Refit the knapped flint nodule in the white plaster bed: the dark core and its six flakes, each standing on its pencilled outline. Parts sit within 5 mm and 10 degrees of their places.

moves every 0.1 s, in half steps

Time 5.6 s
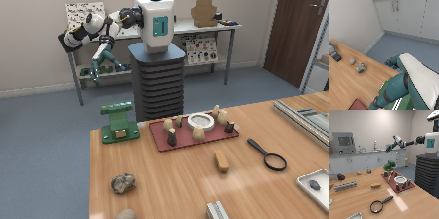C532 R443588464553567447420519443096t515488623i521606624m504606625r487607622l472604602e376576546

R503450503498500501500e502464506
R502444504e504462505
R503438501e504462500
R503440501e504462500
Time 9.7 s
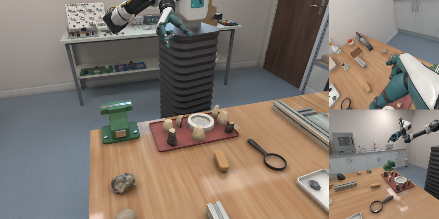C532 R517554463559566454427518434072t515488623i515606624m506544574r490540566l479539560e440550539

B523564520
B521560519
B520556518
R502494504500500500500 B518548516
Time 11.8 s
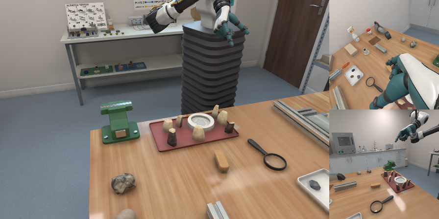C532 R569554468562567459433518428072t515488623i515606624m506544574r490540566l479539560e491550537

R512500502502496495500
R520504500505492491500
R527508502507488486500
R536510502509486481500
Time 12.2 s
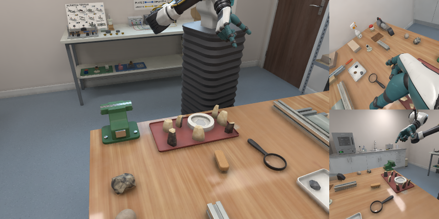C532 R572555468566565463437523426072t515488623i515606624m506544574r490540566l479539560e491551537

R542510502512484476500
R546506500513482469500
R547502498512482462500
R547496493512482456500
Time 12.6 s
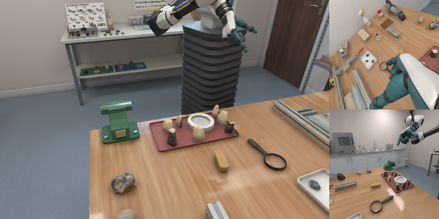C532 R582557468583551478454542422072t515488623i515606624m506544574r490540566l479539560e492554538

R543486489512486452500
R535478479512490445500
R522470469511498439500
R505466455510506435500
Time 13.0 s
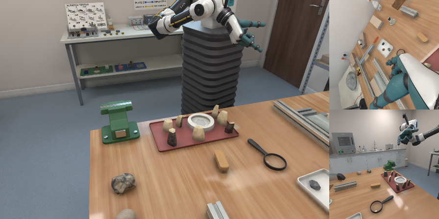C532 R589552464597519487478561423072t515488623i515606624m506544574r490540566l479539560e494558539

R484466442509514433500
R463468427507522434500
R437476416507532434500
R414488408509540438500
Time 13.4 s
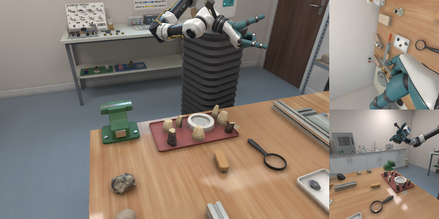C532 R582545450594476474498570429072t515488623i515606624m506544574r490540566l479539560e495563542

R388506404509548440500
R370522407510554446500
R356544415510560452500
R346558428514562460500
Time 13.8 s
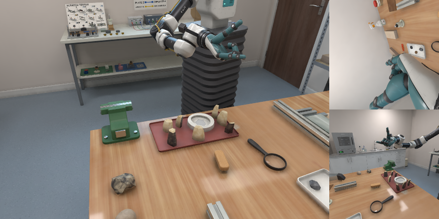C532 R555548430564448443501575433072t515488623i515606624m506544574r490540566l479539560e496568545

R342572443514562466500e509524516
R342580460516560470500e509524516
R352588477516558476500
R362586491516554480500
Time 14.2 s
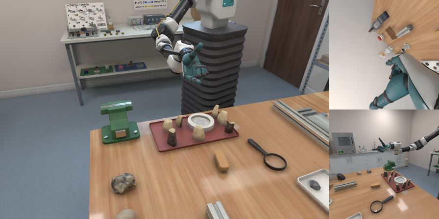C532 R522564419524446419492582443072t515488623i515606624m506544574r490540566l479539560e497572548

R380578503515548485500
R400568509514540488500
R419558514513532490500
R441544514510524494500
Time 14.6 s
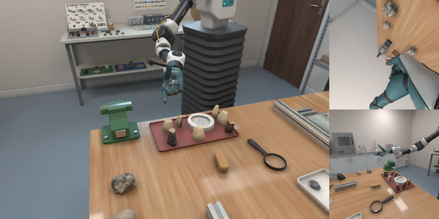C532 R499580420496454412485588455072t515488623i515606624m506544574r490540566l479539560e497574551

R463526511507516497500
R483510507504510498500
hold
R503496503
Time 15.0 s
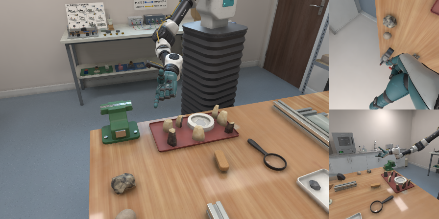C532 R493584421488457411483590459072t515488623i515606624m506544574r490540566l479539560e498575551

hold
hold
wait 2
R503494503
R503490503
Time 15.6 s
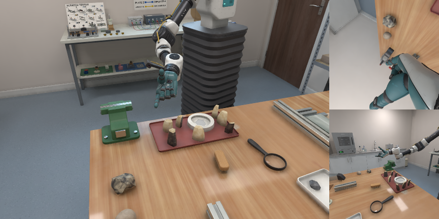C532 R494584421488457411483590459072t515488623i515606624m506544574r490540566l479539560e498575551

R503490503
hold
R503496503
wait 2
R512500514507500497500t500511501i500489501
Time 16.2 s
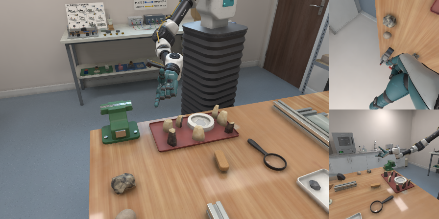C532 R494583422488457411483590459072t515488623i515606624m506544574r490540566l479539560e497575551

R525506529515500494500
R538516545524502490500t500514501i500486501
R546522552531502485500t500512500i500487500
R553526558536502483500t500513500i500487500
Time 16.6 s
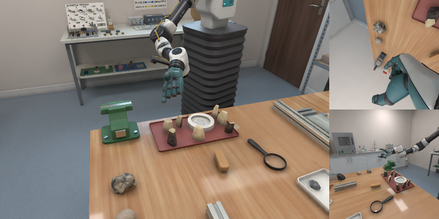C532 R500587429485471406489596472047t515503625i515588625m506544574r490540566l479539560e494575556

R556528561536502483500t500512500i500488500
R557530563539502484500t500511500i500488500
R556530561538502482500t500510500i500488500
R556528561538502482500t500509500i500495500
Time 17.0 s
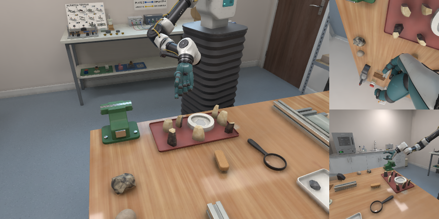C532 R510594439482495402499600495028t515516625i515575625m506543574r490540566l479539560e490573559

R556528561538502482500t500508500i500495500
R556530561540502481500t500503499i500494499l500500499
R555530559538504482500t501515496i502480495m500500498r500500497l500500498
R555530559538504482500t500505499i500495499m501500500r500500499l500500499
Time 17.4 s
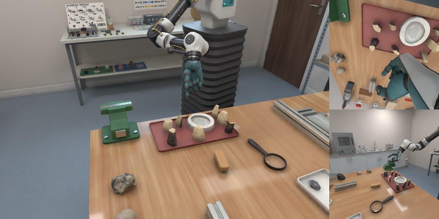C532 R522603453482526405513596524011t515527623i516563624m506543573r490540566l479539559e491574559

R555530559538504482500t501515497i501489497m500500498r500500498l500500498
R554530557539502479500t499494502i498511503m500500502r500500502l500500501
R554532556539502479500
R554530556537504480500t499490502
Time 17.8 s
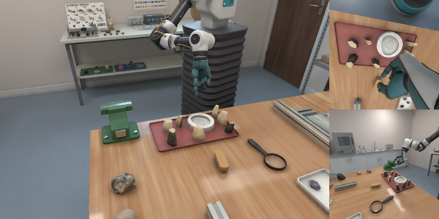C532 R533610465486551415525584547009t515530624i515565625m506543574r490540566l479539559e495577558

R554532556538504482500
R554532557538502482500i500501500
R554534557537502480500
R554534556537504480500
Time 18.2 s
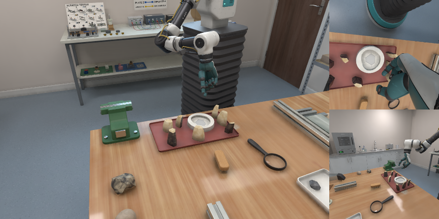C532 R544618477493573431536566566015t515526624i515568626m506543575r490540566l479539559e501582558

R551534555537502480500
R551534555537502480500
R548532553535502481500
R545530546530502483500
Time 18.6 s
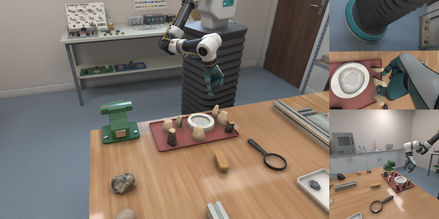C532 R553625488502586449544545578015t515526624i515568626m506543575r490540566l479539559e506585558

R538526538524502486500
R529522529520502490500
R520518522515500494500
R512510512509500496500
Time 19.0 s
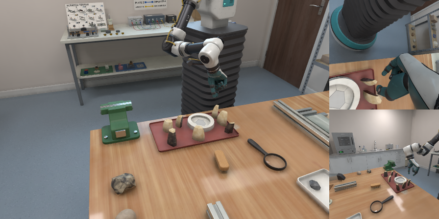C532 R560631495509593464548528583015t515526624i515568626m506543575r490540566l479539559e510588559

hold
hold
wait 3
R500498500
hold
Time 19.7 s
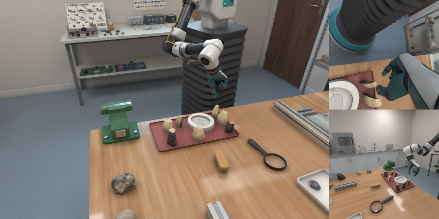C532 R561632496510594466549525584015t515526624i515568626m506543575r490540566l479539559e510588559

hold
hold
R503512497
R503528492500498500500
R503542486
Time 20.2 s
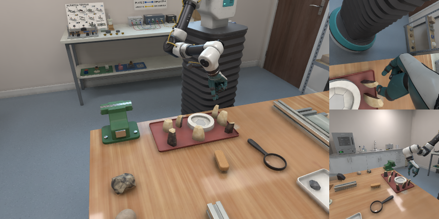C532 R561635495511594466548525584015t515526624i515568626m506543575r490540566l479539559e512589559

R504546483497498499500
R506546484
R505538487
R505528491
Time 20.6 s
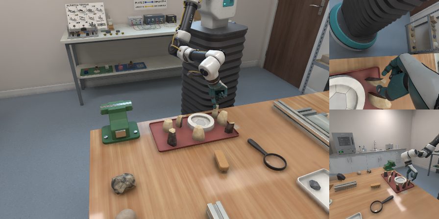C532 R562644492512593466548525584015t515526624i515568626m506543575r490540566l479539559e519592559

R504520494
R504510498
hold
hold
Rt500505500i500495500
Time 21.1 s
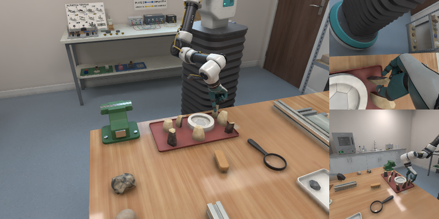C532 R562648491511593466548525584015t515526624i515568626m506543575r490540566l479539559e521593559

hold
Rt500505500i500494500
Rt500504500i500494500
Rt500503500i500494500
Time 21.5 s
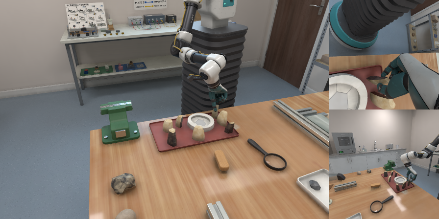C532 R562648491511593466548525584006t515531624i515561626m506543575r490540566l479539559e521593559

Rt500504500i501494500
Rt501500500i500498499
Rt501506498i501493497m500500499r500500499
Rt501511496i502488495m500500497r500500497l501500497
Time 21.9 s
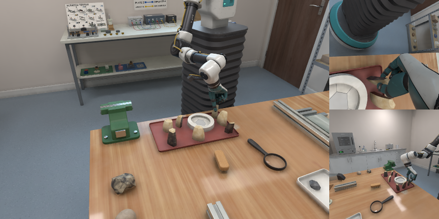C532 R562647491511593466548525584005t515531625i516559626m506543575r490540566l479539559e521593559

Rt501515495i502486495
Rm500500497r500500497
R500492500m500500497r500500497l501500497
R500488500m500500497
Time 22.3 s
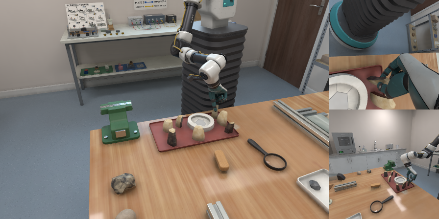C532 R562647491511593466548525584003t515533624i516557625m506544571r490540562l479539556e521592559

R499478498500502500500m500500497r500500497
R494468496500506500500m500500497r500500497l500500498
R479460487500516500500
R463460479500526500500m500500497r499501497l500501498
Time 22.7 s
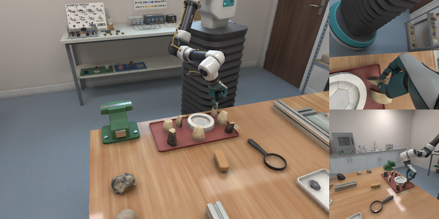C532 R560642489510593465552525582003t515533624i516557625m506544567r491540559l479539553e517590557

R451466471500534500500
R448472468500538500500m500500497l500501499
R447476466500542500500
R447480466500542500500m500501498r500501499l500501499
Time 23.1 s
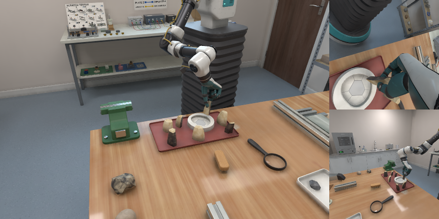C532 R549637483500593464571525566003t515533624i516557625m506544564r490541557l479540552e505583555

R449486467500538500500
R455490469500534500500
R461498475500530500500m500500499r500502499l500501500
R468506481500524500500
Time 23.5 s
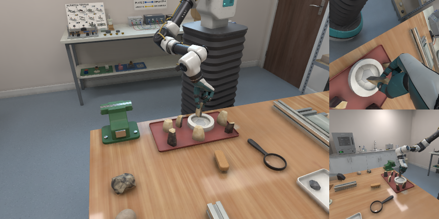C532 R540635477492594465584525549003t515533624i516557625m506545563r490542556l478541551e498577553

R480514489500516500500
R489518494
R499512498
R503504501498500501500
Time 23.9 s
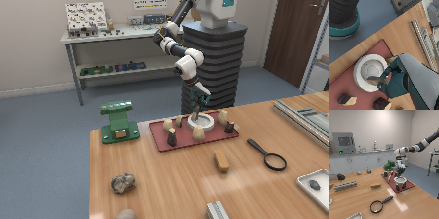C532 R536639474489594467588525540003t515533624i516557625m506545563r490543556l478542551e499577553

hold
R502496504
hold
R501502502
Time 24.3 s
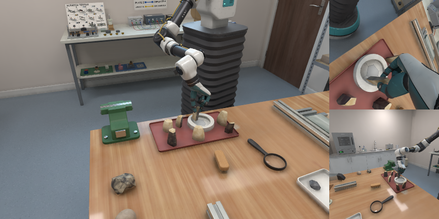C532 R536639474489593466588525540003t515533624i516557625m506545563r490543556l478542551e499577553

R503512501501500502500
R504520500
R503522501
R501520502
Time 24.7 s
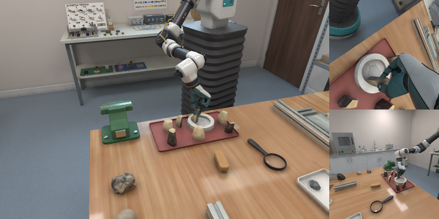C532 R536643474488594467588525540003t515533624i516557625m506545563r490543556l478542551e502580553

R496514502
R498508501
R498502501
hold
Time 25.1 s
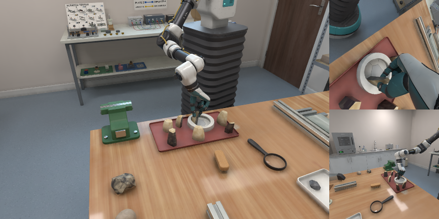C532 R536646474488593466588525540003t515533624i516557625m506545563r490543556l478542551e503581554

hold
hold
Rt501507498i501494498
Rt500501500i500499500
Rt500498500i500502500
Rt500498500i500502500
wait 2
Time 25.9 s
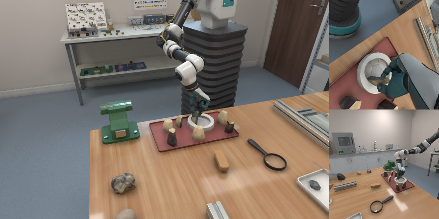C532 R536646474488593466588525540007t515531624i516560625m506545563r490543556l478542551e503581554

hold
R503496501i499502500m500500502r500499501l500499501
R503492503
R502486506
R504478509t500501500i500501500m500500502r500500502l500500501
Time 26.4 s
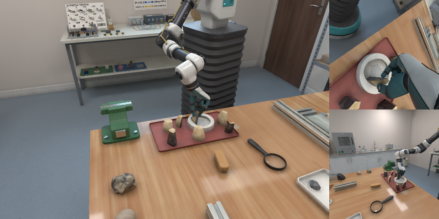C532 R536644475488593466588525540008t515531624i515562626m507545564r490542557l478541552e502580554

R505468513r500500503l501499502
R510464509500506500500m500497504r500499504l501498503
R518466501497516499500t500499500m500498505r500500502l501498503
R527474491497528497500t500499500m500500503r500498504l500500502
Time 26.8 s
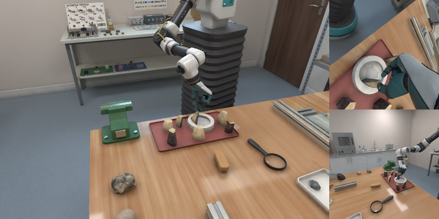C532 R538638475486593466591525533007t515531624i515563626m507542569r490542561l479539555e498578555

R536482487495536498500m500500503l500500502
R541488485493540499500r500498503
R543492484493542499500m500500502r500500502l500500502
R542492482494542500500m500500502r500500502
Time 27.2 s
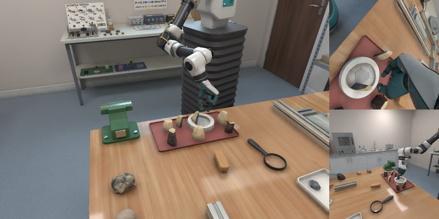C532 R545637472478592468597525506007t515531624i515563626m507543571r490540564l478539557e503583557

R542492482494542500500l501500502
R542492482492540501500m499500502
R541494485492540501500m499501502
R541494483493540503500l500500501
